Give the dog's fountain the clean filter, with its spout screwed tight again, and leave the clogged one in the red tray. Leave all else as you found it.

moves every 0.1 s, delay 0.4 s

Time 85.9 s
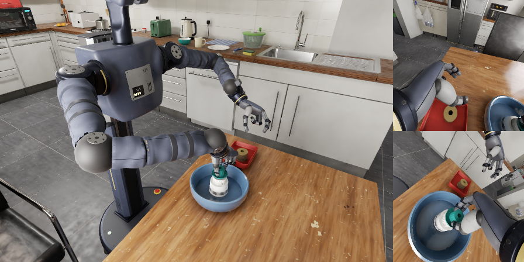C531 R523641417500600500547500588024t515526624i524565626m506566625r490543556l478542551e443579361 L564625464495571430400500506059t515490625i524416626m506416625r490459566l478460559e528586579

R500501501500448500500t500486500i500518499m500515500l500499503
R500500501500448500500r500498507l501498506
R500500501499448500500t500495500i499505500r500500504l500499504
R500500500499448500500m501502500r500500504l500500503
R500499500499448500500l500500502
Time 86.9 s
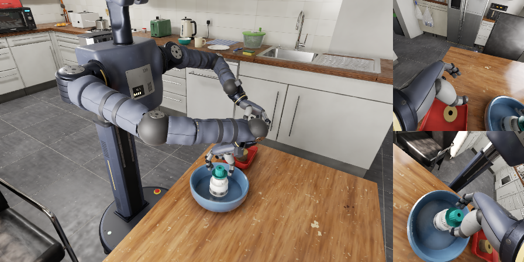C531 R523641417501600501408500539060t515509624i523585625m507584625r490541564l478540558e473579388 L564625464495571430400500506059t515490625i524416626m506416625r490459566l478460559e528586579

R500506500499448500500e496503495
R500505500499449500500e494505490
R500504500500451500500e492500486
R499503500500457500500e495483487
R499501500500474500500
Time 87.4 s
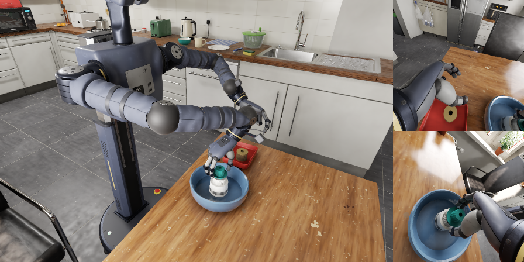C531 R523642417500600501416500446060t515509624i523584625m507584625r490540566l478539559e478575396 L564625464495571430400500506059t515490625i524416626m506416625r490459566l478460559e528586579

R499500500500491500500
R501500501500499500500
hold
Rt500505500i500496500m500496500
R499500500500501500500t500512500i500488500m500488500
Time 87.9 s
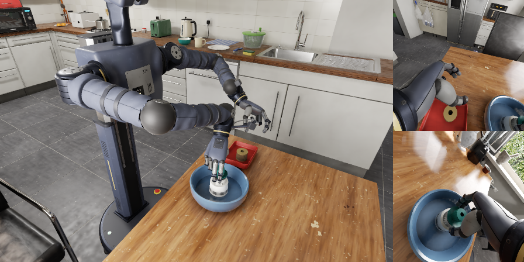C531 R522644417500600500470500405060t515509624i523584625m507584625r490540566l478539559e475572391 L563625464495571430400500506059t515490625i524416626m506416625r490459566l478460559e528586579

R499500500500502500500t500512500i500488500m500488500
R500500500500503500500t500506500i500499500m500499500
R500500500500505500500t501519497i499496499m499495498r500501498l501500498e499507500
R500500501500511500500t503531493i499490498m499489496r500500497e499514502
R499500500500518500500t503531493i499487498m499486496r500500497l501500497
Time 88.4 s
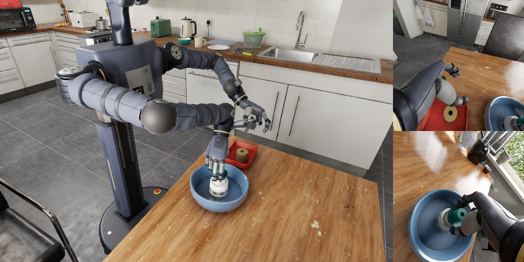C531 R523644417500600500469500405052t515513625i524579626m507579626r490540566l478539559e475571391 L564625464495571430400500506059t515490625i524416626m506416625r490459566l478460559e528586579

R499500499500529500500t503533492i498483497m499483495r500500497
R499499499500538500500i498483497r500500497l501500498
R499499499500547500500r500500497l500500498e503508510
R499499500500553500500t503533491r500500497l500500498e504503509
R499499500500555500500
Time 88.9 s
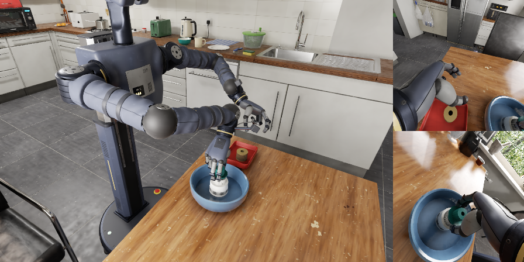C531 R523644418500600500450500414049t515516624i524579625m506579625r490540563l479540557e476576392 L564625464495571430400499506059t515490625i524416626m506416625r490459566l478460559e528586579

R499499500500555500500m500484496r500501497l500501498
R499498500500555500500
R499498501500555500500e486505478
R499499501500555500500r499501499l500501499
R499498501500555500500
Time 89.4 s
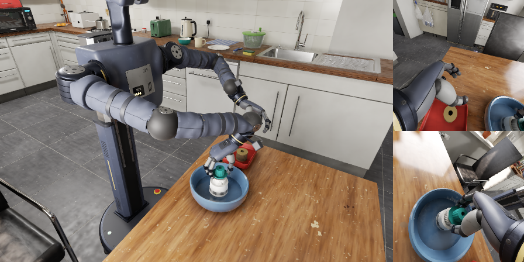C531 R523645417500600500401500488047t515516624i524578625m506578625r490540559l479540554e477580396 L564625464495571430400499506059t515490625i524416626m506416625r490459566l478460559e528586579

R499498501501555500500
R500498501501554500500r500502499l500501499
R500498501501549500500
R500498501501541500500
R501498501501533500500
